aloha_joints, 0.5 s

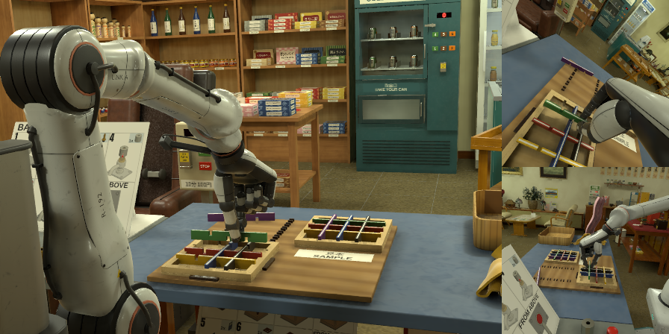R joints -3 -15 125 -8 39 -13, 529 50 69, -3 -1 -100, 100 9 -3, 0, tips 22 53 176, 23 77 178, 8 59 90, -14 60 81, -31 59 74. Torso joints 320. Base. Camera -547 -558 464, 86 46 -21, 46 -89 -5
[-0.053, -0.258, 2.189, -0.148, 0.688, -0.230, 0.00, 0.022, 0.053, 0.176, 0.023, 0.077, 0.178, 0.008, 0.059, 0.090, -0.014, 0.060, 0.081, -0.031, 0.059, 0.074, 0.320, 0.000, 0.000, 0.000]

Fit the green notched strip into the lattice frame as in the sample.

[-0.054, -0.241, 2.199, -0.166, 0.676, -0.173, 0.00, 0.022, 0.058, 0.175, 0.024, 0.071, 0.176, 0.008, 0.059, 0.090, -0.015, 0.060, 0.082, -0.030, 0.058, 0.074, 0.320, 0.000, 0.000, 0.000]
